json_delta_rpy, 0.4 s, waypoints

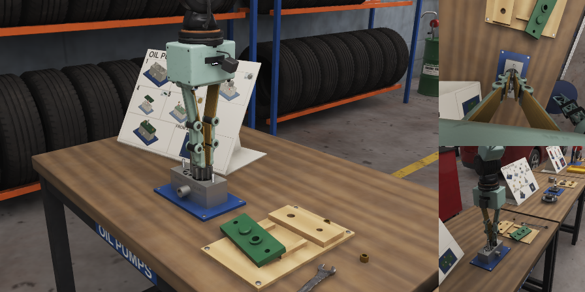R 739 259 111, 0 0 -100, -64 -77 1, 11. Base. Camera 873 -644 467, -10 93 -34, 99 11 -1

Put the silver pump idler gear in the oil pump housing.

{"arm": {"position": {"x": -0.4, "y": 0.2, "z": -8.7}, "rotation": {"roll": -0.1, "pitch": -0.1, "yaw": 0.6}, "grip": 0.00}, "base": {"forward": 0.2, "left": -0.3, "turn_left": 0.0}}
